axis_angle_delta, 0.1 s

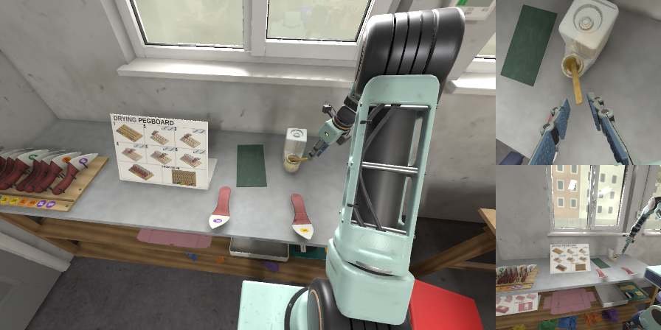R 591 -70 180, 16 19 -97, 65 -76 -4, 36. Base. Head 6 49. Camera -2 143 762, 66 7 -75, 10 -99 0

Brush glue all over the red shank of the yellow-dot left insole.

position: 0.4 0.3 -1.5; rotation: -0.99 -0.10 0.00 0.5
base: 0.0 0.0 0.0
head: -0.2 -0.1
